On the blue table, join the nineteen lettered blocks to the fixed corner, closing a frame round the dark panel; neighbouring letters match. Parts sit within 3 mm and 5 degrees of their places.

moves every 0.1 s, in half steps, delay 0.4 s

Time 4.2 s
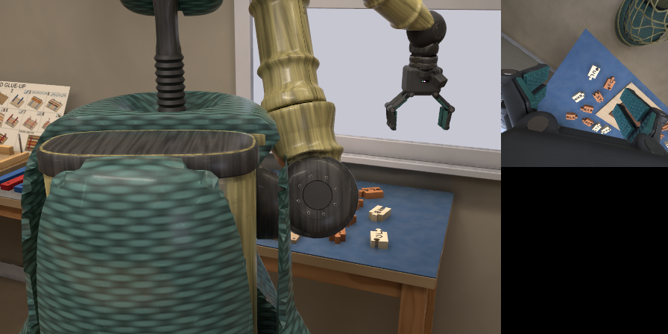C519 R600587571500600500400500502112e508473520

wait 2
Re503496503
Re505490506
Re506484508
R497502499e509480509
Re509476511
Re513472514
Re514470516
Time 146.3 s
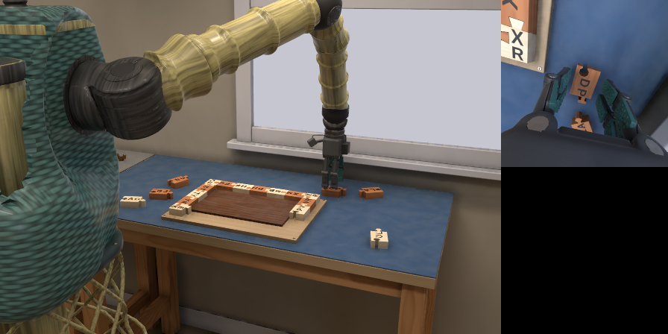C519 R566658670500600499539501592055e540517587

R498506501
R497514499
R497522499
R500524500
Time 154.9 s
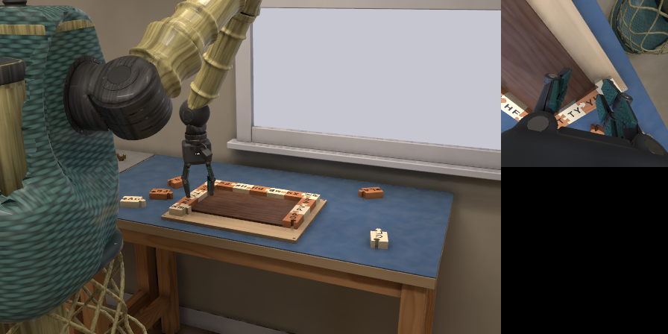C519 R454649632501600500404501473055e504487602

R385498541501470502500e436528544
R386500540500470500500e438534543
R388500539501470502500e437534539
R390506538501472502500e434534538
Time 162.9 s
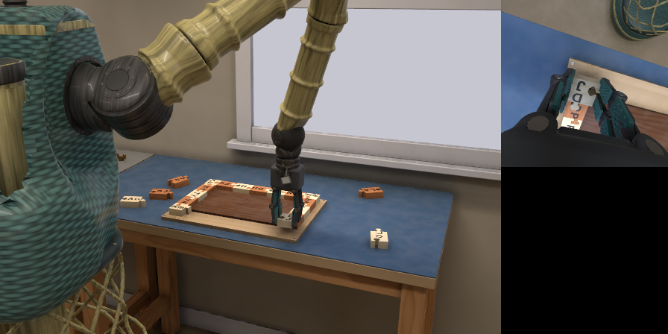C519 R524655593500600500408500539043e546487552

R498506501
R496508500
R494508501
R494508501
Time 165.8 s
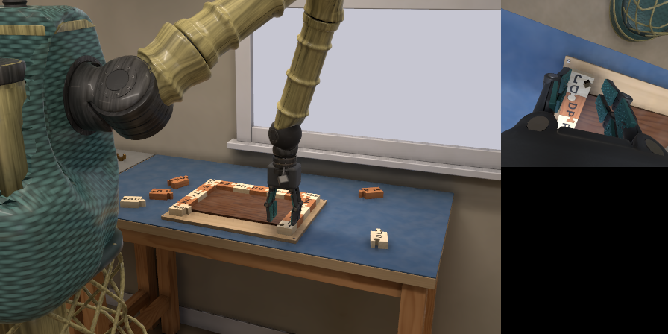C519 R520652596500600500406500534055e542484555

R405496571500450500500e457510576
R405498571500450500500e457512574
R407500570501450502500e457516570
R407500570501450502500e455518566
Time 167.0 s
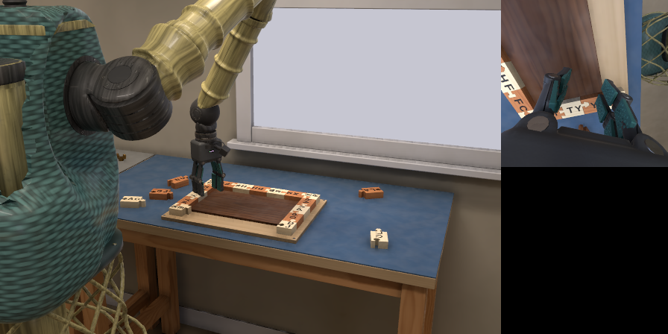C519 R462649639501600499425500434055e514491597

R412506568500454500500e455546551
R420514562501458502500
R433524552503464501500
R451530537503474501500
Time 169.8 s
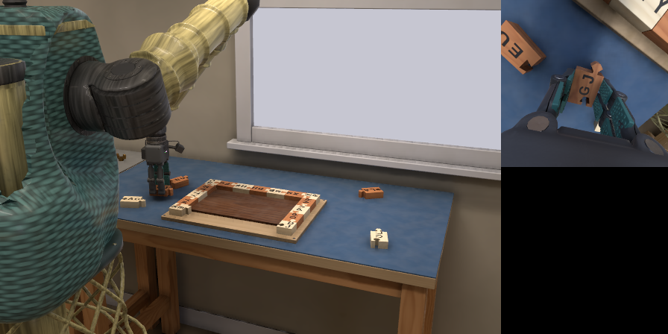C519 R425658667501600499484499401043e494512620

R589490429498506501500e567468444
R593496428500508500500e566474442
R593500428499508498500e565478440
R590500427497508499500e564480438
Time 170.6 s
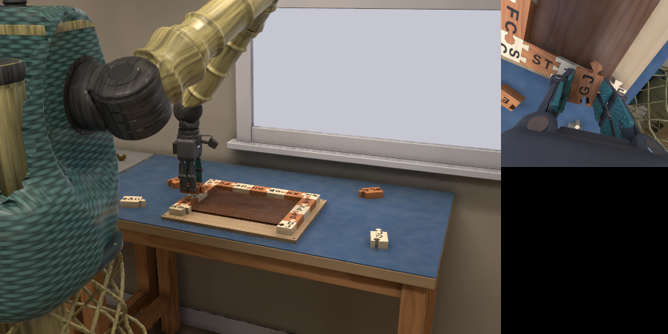C519 R458650641500600500475500403043e520498597

R592500426497508499500e563494415
R593500428497508499500e558494410
R591500429499508498500e557496407
R587502430499508498500e552498406
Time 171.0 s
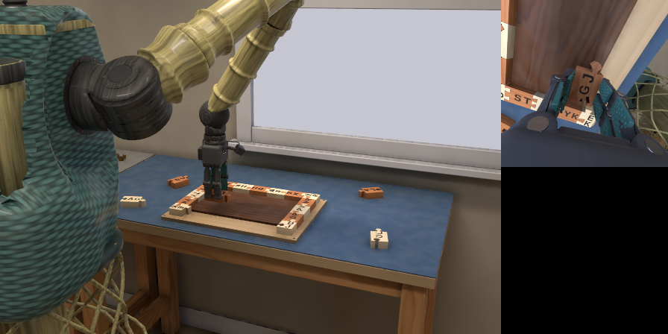C519 R479650626500600500470500405043e534495580

R582504434499506498500e544500412
R570508447499504498500e533504428
R554510460499504498500e523506448
R537512475e514506472
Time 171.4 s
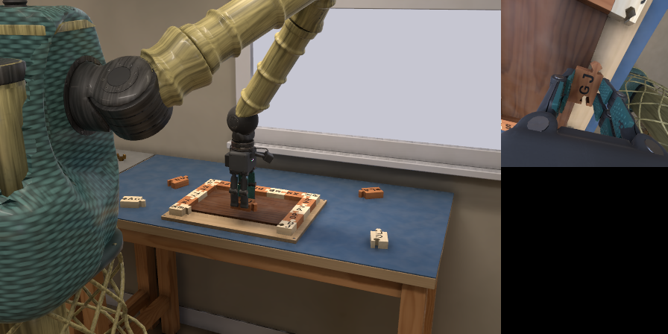C519 R499650610500600500464500407043e547494559

R519512485499502498500e507508490
R508510494
R502506499
hold
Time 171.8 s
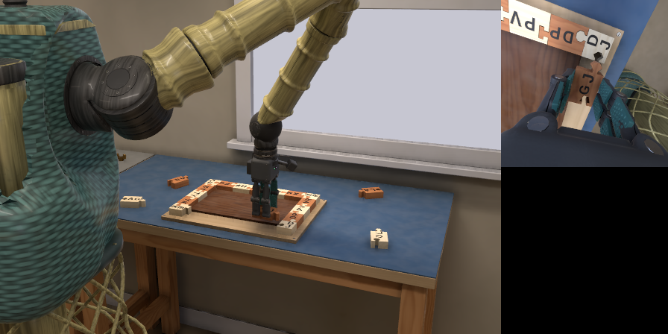C519 R511652601500600500461500408043e553495546

hold
hold
hold
hold
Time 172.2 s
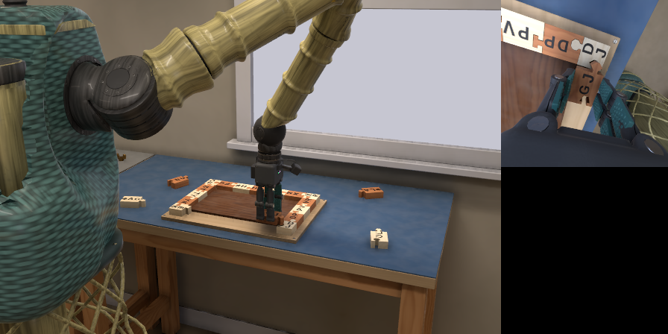C519 R512654600500600500461500408043e554496546

hold
hold
R498500501
R499504503499502498500
R499506503
R499506503
R498504501
R500500500
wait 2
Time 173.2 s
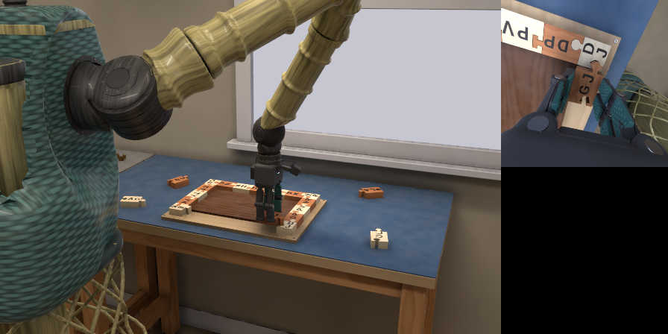C519 R512655600501600499460500408043e553497548

R498500501
hold
hold
hold
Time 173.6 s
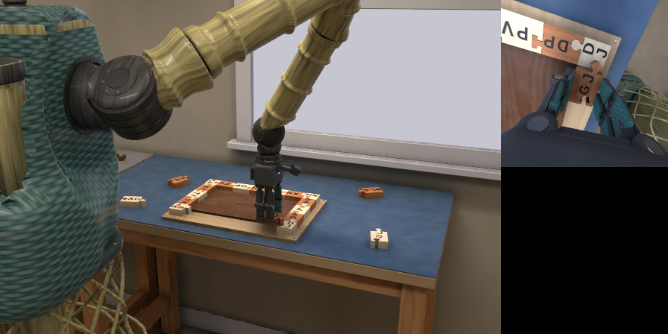C519 R512655600501600499460500408043e553497548

R499500503
R498500501499500498500
hold
R498500501499500498500
hold
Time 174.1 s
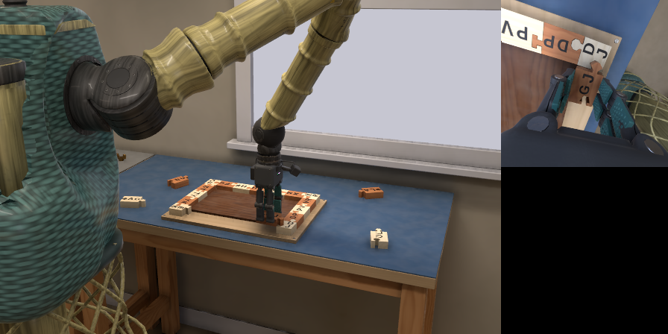C519 R512655600501600499460500408043e553497548

R499502498
R499504498
hold
R500504500
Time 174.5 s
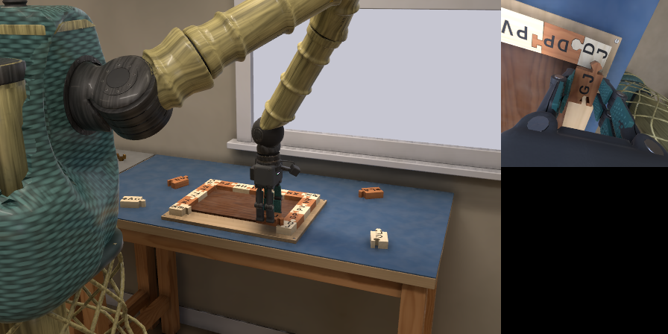C519 R512655600502600499460500408043e552497550

R500508500
R501510497
R501510497
R499510498
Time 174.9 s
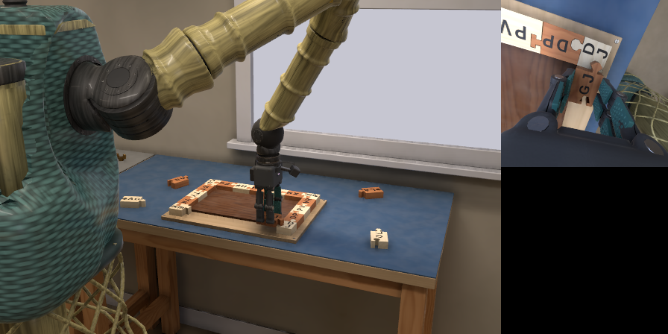C519 R512656600502600499460500408043e553497550

R500510500
R500510500
R498508501
R498504501
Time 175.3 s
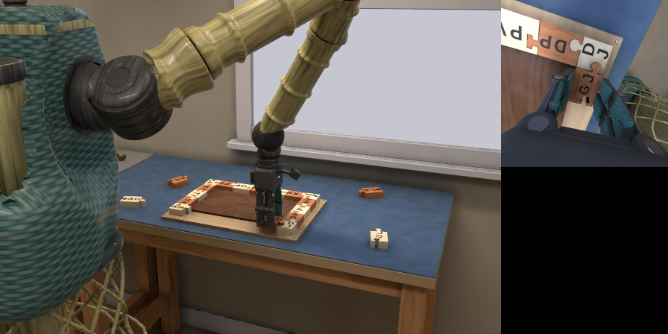C519 R512658600502600499460500408043e553499551

R500500500
hold
hold
hold
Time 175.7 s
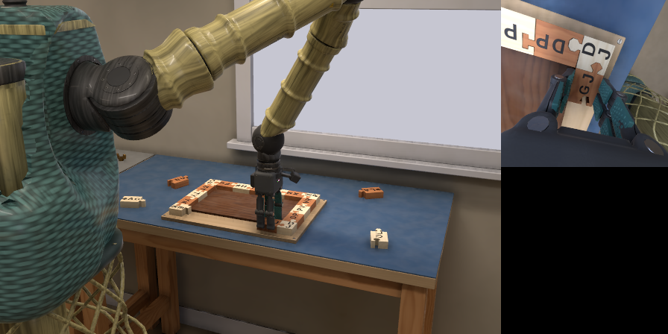C519 R512660600503600498460500408043e553500553

hold
hold
R498500501500500500512
hold
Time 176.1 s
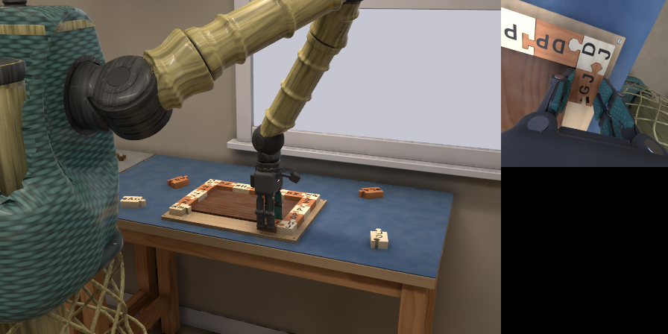C519 R513660600502600499460500408043e553500552

hold
hold
R499496498
R500484500
R498472501
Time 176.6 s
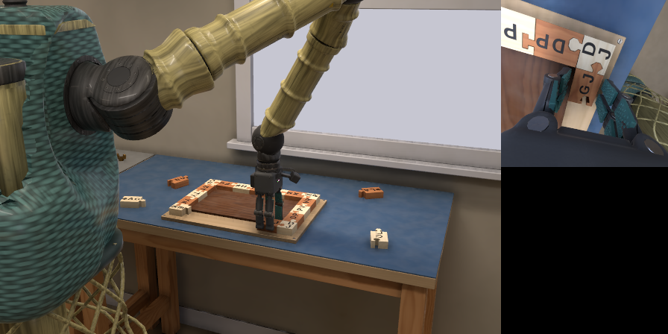C519 R512660600502600499460500408055e553500553

R486464504
R474462511500498500500
R453468523498496501500e481480522
R434476534498494501500e472488545
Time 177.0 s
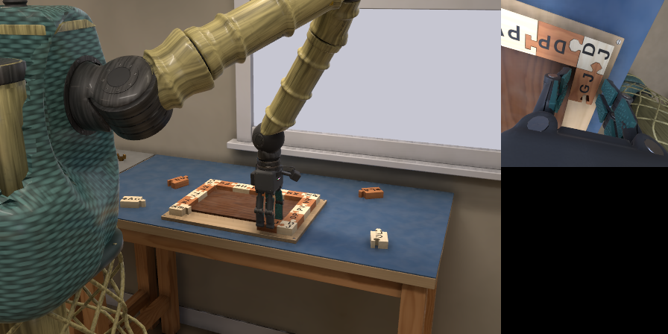C519 R513657600502600499460500408055e552497551

R414486543500492500500e462492572
R402492546500492500500e453498587
R397496549501492502500e448502589
R397498549501492502500e443504589
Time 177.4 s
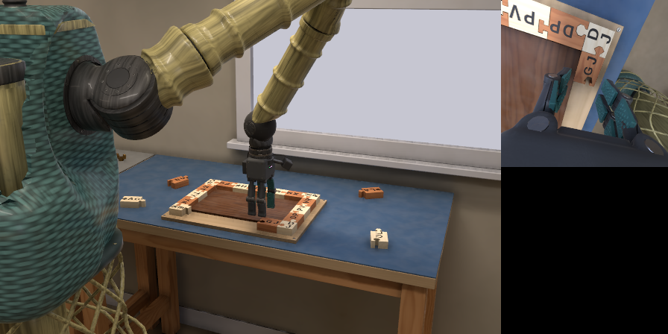C519 R503650604502600498462499407055e548493556

R397500549501492502500e440506586
R396500551501492502500e437508583
R396498551501492502500e436510577
R396498551501492502500e434510573
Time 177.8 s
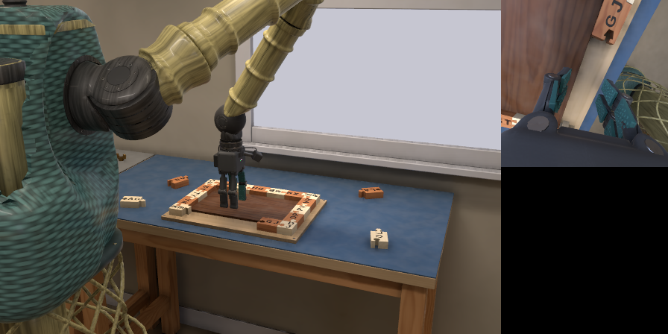C519 R481649615502600498468499405055e536492575

R398500550501492502500e431512571
R398500552501492502500e431512566
R398498550501492502500e431514562
R398500550502492504500e431516557
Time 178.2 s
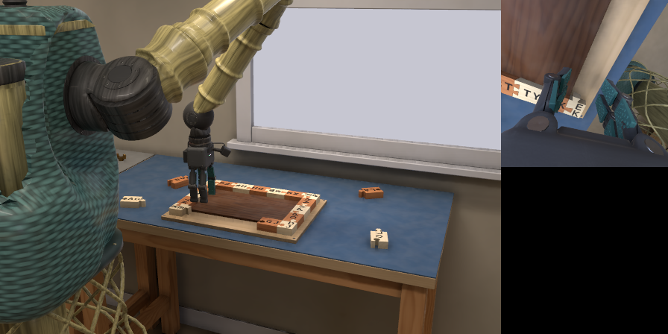C519 R459649625502600498474499403055e521494593

R398500550502492504500e430518553
R398500550503492501500e431524551
R401504549503492501500
R407510546501492502500
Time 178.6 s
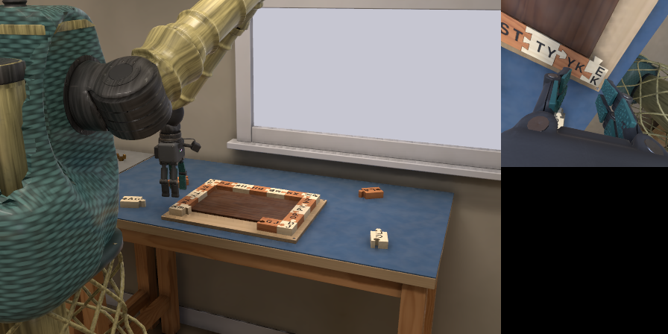C519 R436649636501600498480499402055e505497607

R421518540501494502500e441532540
R440526532501494502500e456538533
R462532522e468534526
R477534512e476530520
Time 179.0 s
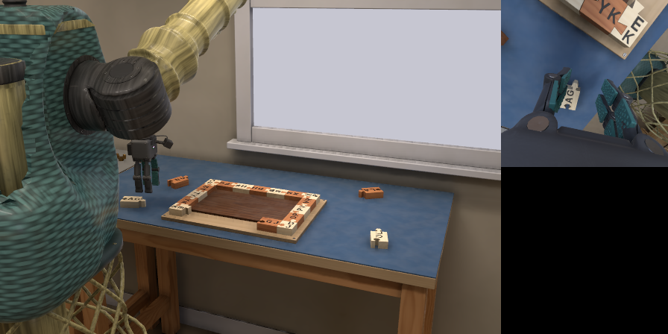C519 R414650646501600499486499401055e489502618

R489524505
R496512502
hold
R502502499
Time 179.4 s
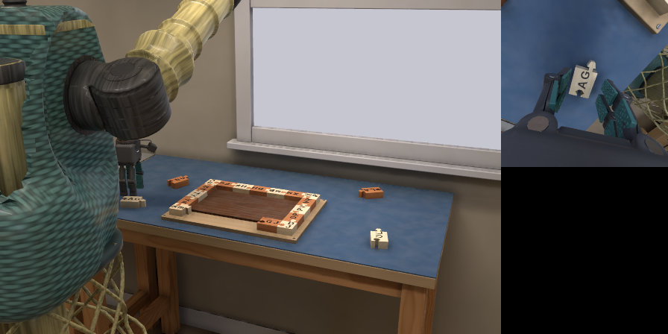C519 R405657651500600499489499401055e481510624

hold
hold
hold
R500504500
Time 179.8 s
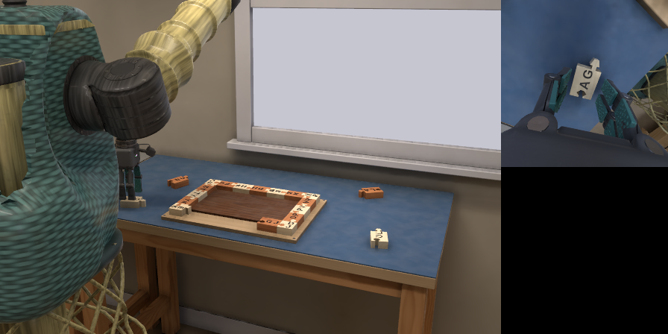C519 R404659652500600499489499401055e481511625

R500512500
R499522498
R499526498
R500518500
R500508500
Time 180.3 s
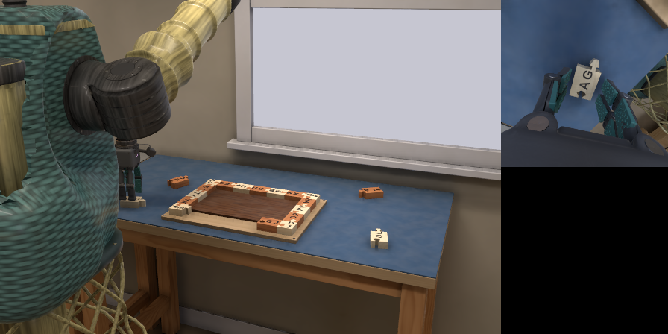C519 R404659652500600499489499401055e480512625

hold
hold
R500498500502500499460
R500500500500500500460
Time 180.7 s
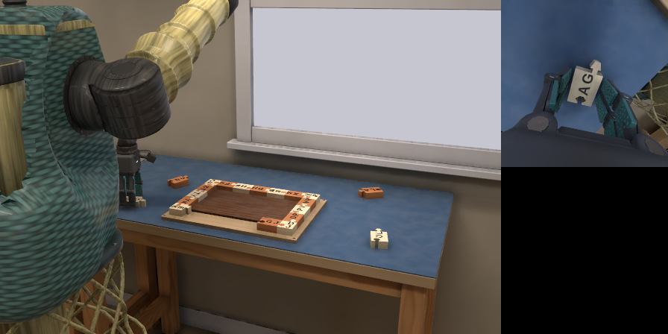C519 R404664652500600499489499401055e479514627

R500500500500500500460
R500500500500500500490
R500498500500500500490
R500484500500500500490e511496495
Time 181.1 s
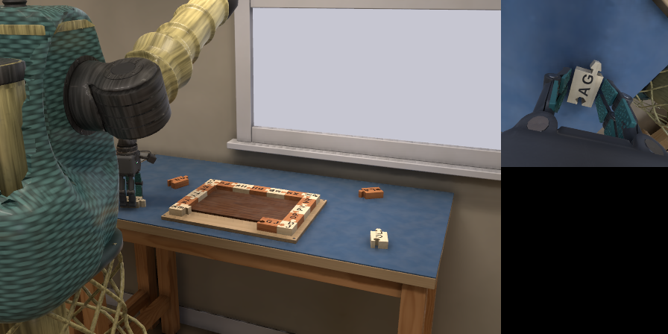C519 R404664651500600500489500401044e478514627

R500466500
R508452494
R522448486500502500500
R547456477500504500500e544460467
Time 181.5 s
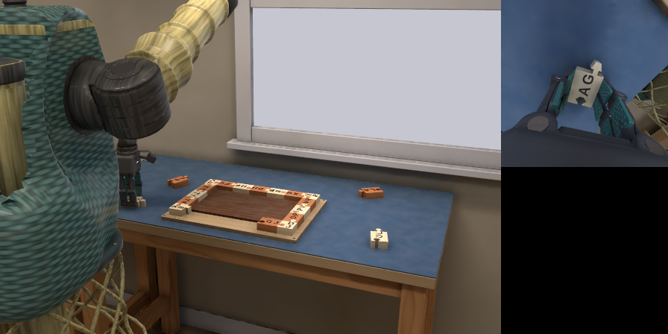C519 R404664652500600500489500401043e479513626

R569470467498506501500e560468462
R584482458498508501500e569472458
R593488454499508498500e572476455
R598496449499508498500
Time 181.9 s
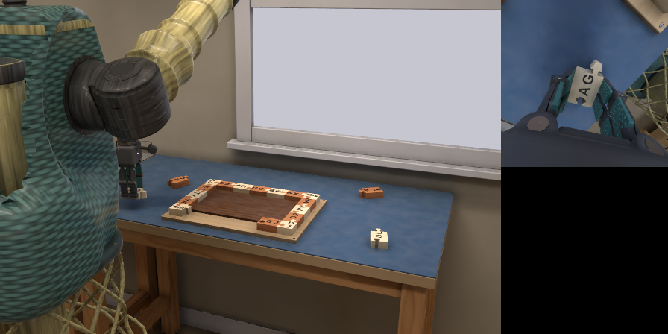C519 R408653650500600500488500401043e485504621

R600500449499510498500
R601500450500510500500e569480445
R599500451499508498500e577488441
R600500449497508499500
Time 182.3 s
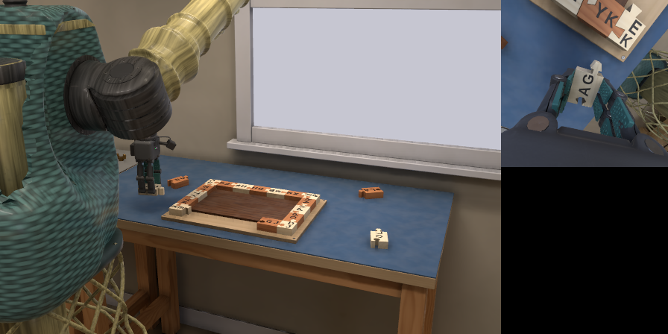C519 R427650641500600500482500402043e501499611

R600500449497510499500
R597500452500510500500e569490429
R597500452499508498500e571494424
R599500451499508498500e566494422
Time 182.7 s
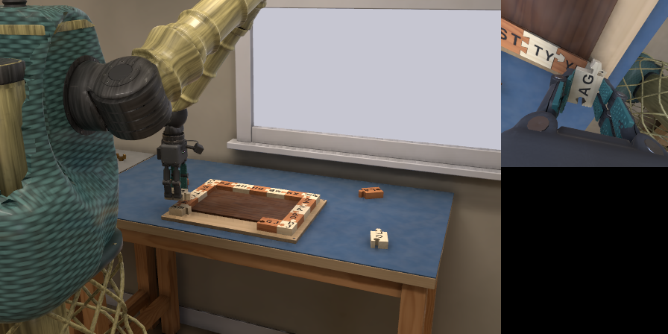C519 R449650630500600500476500403043e517495598

R599500451499508498500e562492419
R593502454499508498500e556496420
R588504456499508498500e549498423
R575508462499508498500e539502436
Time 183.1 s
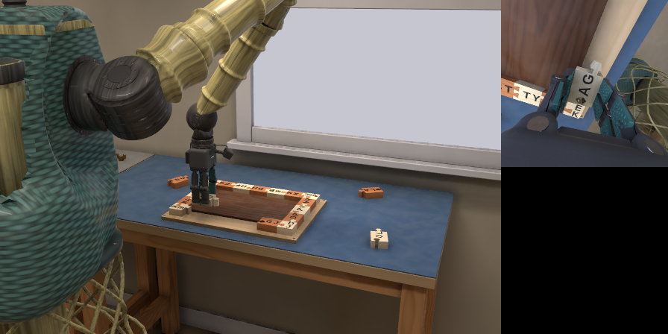C519 R471650619500600500469500405043e533493581

R558510472499506498500e529504456
R538512483
R522512490
R509508496
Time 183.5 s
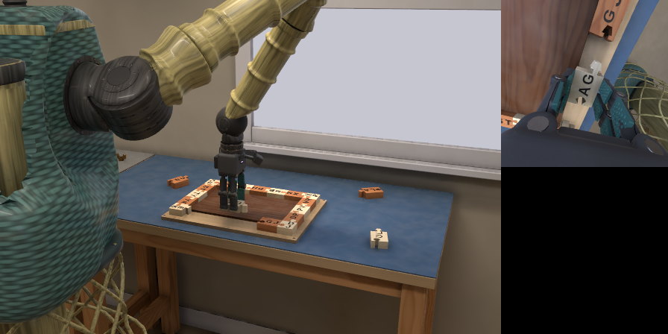C519 R491651609499600500463500407043e544494564

R502504499
hold
R498500501
hold
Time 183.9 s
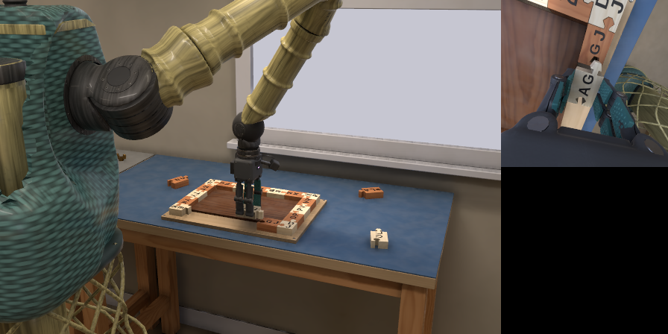C519 R499653606500600499461500408043e547495560

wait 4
R500502500500502500500
R501504502
R501506502
R501506502
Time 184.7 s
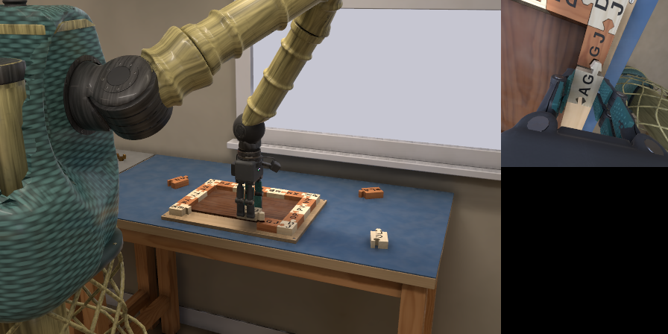C519 R499654606500600500461500408043e547495561

R500506500
R499504498
R499502498
R500502500
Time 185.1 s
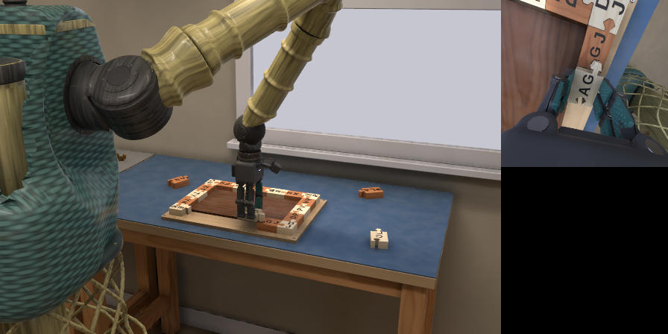C519 R499655606500600499460500408043e547496561

R500506500
R499508498
R499510498
R499510498
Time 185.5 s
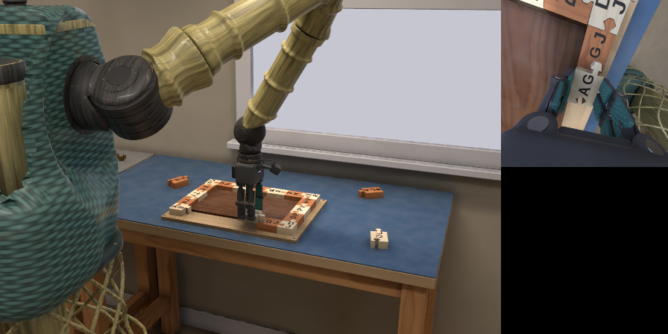C519 R499656606500600500460500408043e547497562

R500510500
R500510500
R498510501
R497508499
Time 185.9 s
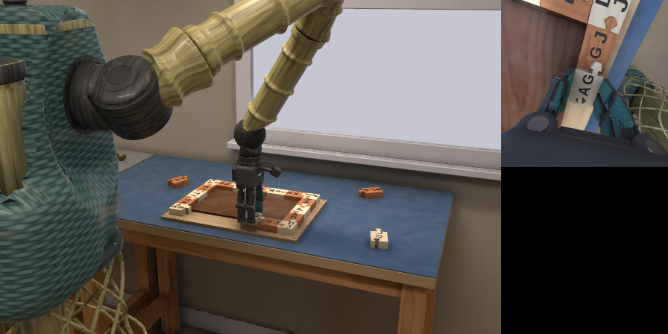C519 R499658605500600499461500408043e547498563

R499504498
hold
hold
R500500500500500500512
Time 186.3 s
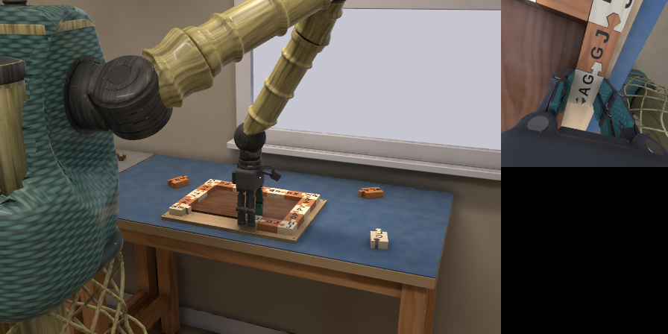C519 R499660606500600499460500408043e547500565

hold
hold
hold
R498498501
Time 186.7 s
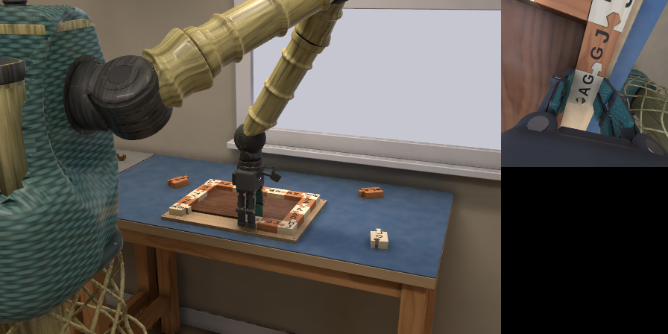C519 R499661605500600500461500408043e548500565

R498484501e504492485
R500470500e501480478
R509462505500508500500
R522460514500518500500
R544466530500534500500
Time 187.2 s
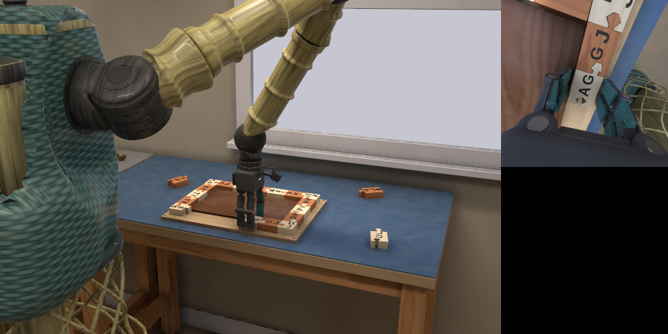C519 R499660605500600500461500408055e548500563

R567478542500550500500e516498462
R587488553498564501500e520512467
R600492561498574501500e518516477
R606496564499578498500e515518489
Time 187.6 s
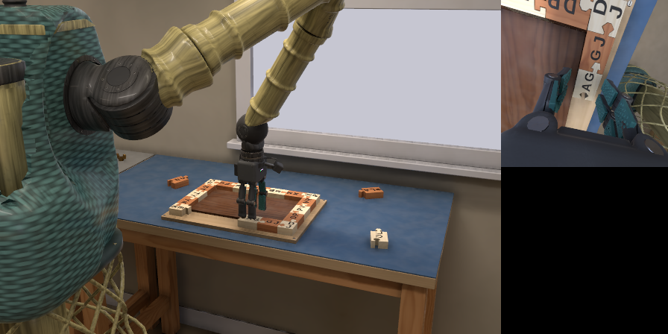C519 R503652608500600500452500412055e548494557

R606498564499580498500e512520501
R606500564499580498500e507520510
R606500564501578497500e502520519
R605500563501578497500e500522524
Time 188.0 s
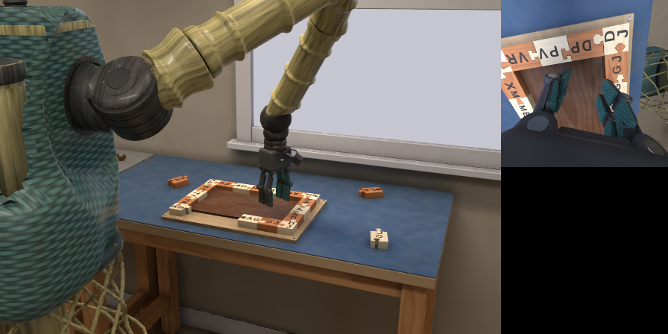C519 R522649620499600499416499446055e552498551

R606498564501578497500e499524531
R605500563501578497500
R606500564501578497500
R606500564501580497500
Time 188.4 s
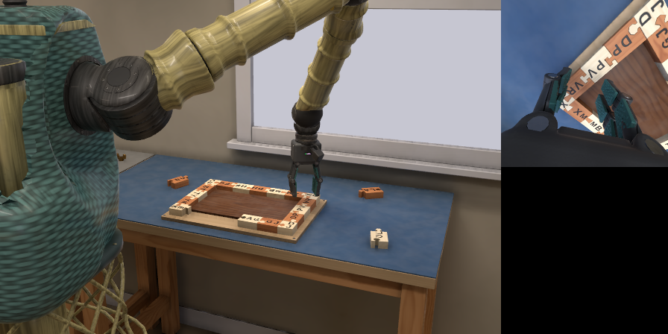C519 R545649634499600499400499504055e554503554

R605498563501578497500e493542547
R601502560501574497500
R597508555501572497500
R582516551501562497500
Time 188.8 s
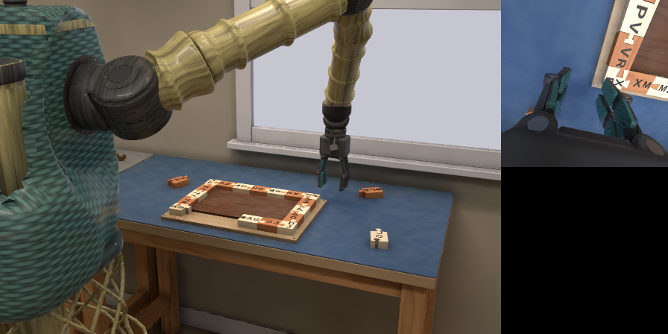C519 R568649648499600499419500559055e552509563

R564524539501548497500
R542528525501532497500
R524528514501518497500
R509522505
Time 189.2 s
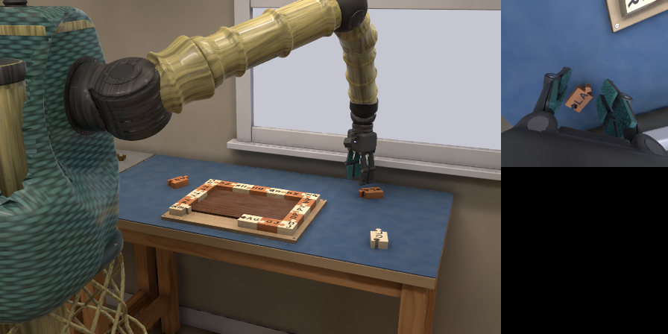C519 R589650661499600499463500593055e550521574

R501512502
hold
hold
hold
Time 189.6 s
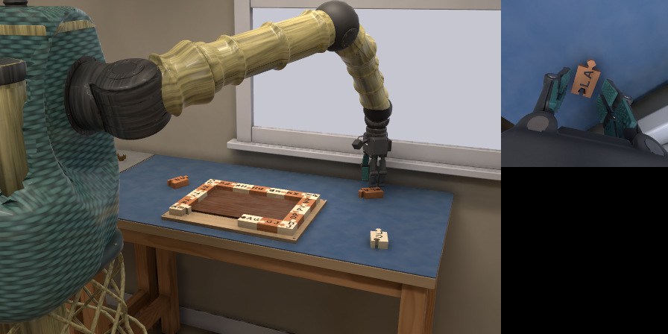C519 R598657666499600499484501599055e549530580

hold
hold
hold
R497498499
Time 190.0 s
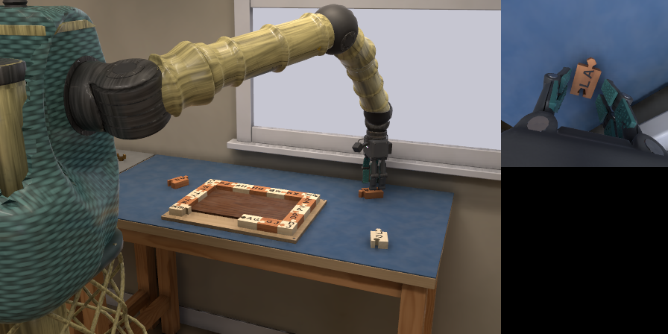C519 R598658666500600500483500599055e549530580

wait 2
R498504501
R496512500
R496520500
R498524501e503520501
R498518501
R499508498500502500460
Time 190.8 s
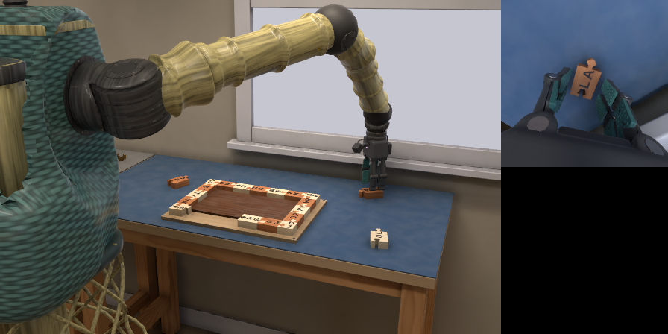C519 R597659666500600500483500599055e549531581

R497500499500502500460
R497498499500500500460
R497498499500498500490
R500496500500500500490
